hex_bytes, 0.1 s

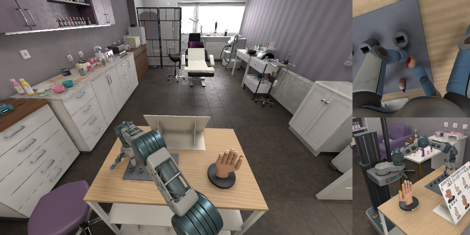R -269 722 514, 0 100 0, -44 0 90, 27, tips 0 -23 157, 124 0 138, 0 23 158, -124 0 139. Base. Camera 752, 0 59 81, 100 0 0

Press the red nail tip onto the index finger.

800800800800800800D868008278008008008008007DE7FF800800800800800800
